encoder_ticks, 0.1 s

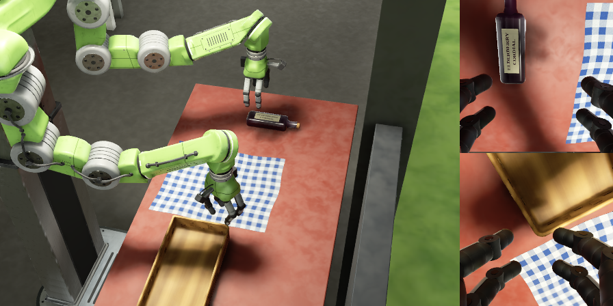R joints -13 0 53 57 124 143 -16, 525 -93 924, -1 0 -100, -90 45 0, 37, tips 18 -29 147, 18 24 147, -18 24 147, -18 -24 147. L joints 22 -7 78 35 130 135 -162, 502 367 957, 0 -1 -100, 1 -100 1, 86, tips 18 51 147, 18 -51 147, -18 -51 147, -18 51 147. Torso joints 760. Base. Camera 885 -1092 2241, -22 66 -72, 96 27 -4
1897,2051,2651,2693,3458,3671,1863,37,18,-29,147,18,24,147,-18,24,147,-18,-24,147,2301,1970,2936,2448,3527,3589,202,86,18,51,147,18,-51,147,-18,-51,147,-18,51,147,760,0,0,2048

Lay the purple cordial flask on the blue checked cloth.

1866,2148,2584,2637,3507,3606,1828,17,18,-18,144,18,5,141,-18,5,141,-18,-5,141,2341,2068,2856,2408,3556,3541,194,86,18,51,147,18,-52,147,-18,-52,147,-18,52,147,760,0,0,2048
